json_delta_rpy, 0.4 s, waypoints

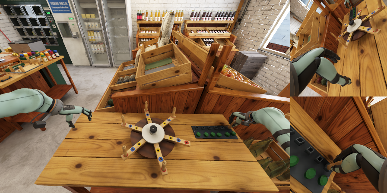R 553 -521 884, 0 0 -100, 100 0 0, 8, tips 12 27 106, 18 47 105, 4 48 105. L 452 303 1012, 0 0 -100, -63 77 0, 58, tips 13 -3 105, 18 -75 105, 3 -75 105. Base. Head 1 32. Camera 134 1 1411, 79 1 -61, 1 -100 0

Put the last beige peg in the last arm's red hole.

{"right": {"position": {"x": -9.9, "y": 23.6, "z": 42.3}, "rotation": {"roll": 0.0, "pitch": 0.1, "yaw": 3.7}, "grip": 0.00, "thumb": {"thumb_x": -1.3, "thumb_y": 12.0, "thumb_z": -3.1}, "index": {"index_x": -0.7, "index_y": -4.4, "index_z": -1.1}, "middle": {"middle_x": 0.6, "middle_y": -7.6, "middle_z": -3.3}}, "left": {"position": {"x": 0.0, "y": -0.2, "z": 0.1}, "thumb": {"thumb_x": 0.1, "thumb_y": 0.0, "thumb_z": 0.0}, "index": {"index_x": 0.0, "index_y": -0.2, "index_z": 0.0}, "middle": {"middle_x": -0.3, "middle_y": 0.3, "middle_z": 0.6}}, "base": {"forward": 0.0, "left": -0.1, "turn_left": 0.0}}
